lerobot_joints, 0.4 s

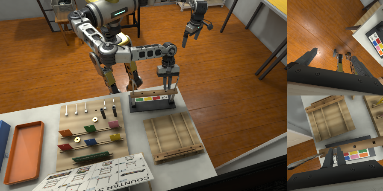R joints 89 8 -92 71 65 -91 99, 565 -43 180, 35 -24 -91, -57 -82 0, 13. L joints 90 57 -77 101 -87 103 -135, 444 278 253, 0 0 -100, 0 -100 0, 110. Torso joints 437. Base. Camera 872 -522 898, -40 40 -83, 67 74 3
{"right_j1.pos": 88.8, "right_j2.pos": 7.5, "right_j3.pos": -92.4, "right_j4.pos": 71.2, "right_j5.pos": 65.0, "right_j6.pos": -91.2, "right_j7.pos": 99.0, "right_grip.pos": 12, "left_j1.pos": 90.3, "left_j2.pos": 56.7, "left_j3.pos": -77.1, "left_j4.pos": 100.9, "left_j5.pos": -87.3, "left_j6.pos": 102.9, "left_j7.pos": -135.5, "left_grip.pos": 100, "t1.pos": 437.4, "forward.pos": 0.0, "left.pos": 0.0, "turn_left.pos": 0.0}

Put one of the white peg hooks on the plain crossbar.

{"right_j1.pos": 87.9, "right_j2.pos": 7.9, "right_j3.pos": -92.5, "right_j4.pos": 71.8, "right_j5.pos": 64.5, "right_j6.pos": -90.4, "right_j7.pos": 99.5, "right_grip.pos": 0, "left_j1.pos": 90.3, "left_j2.pos": 56.7, "left_j3.pos": -77.1, "left_j4.pos": 100.9, "left_j5.pos": -87.3, "left_j6.pos": 102.9, "left_j7.pos": -135.5, "left_grip.pos": 100, "t1.pos": 437.4, "forward.pos": 0.1, "left.pos": 0.0, "turn_left.pos": 0.0}
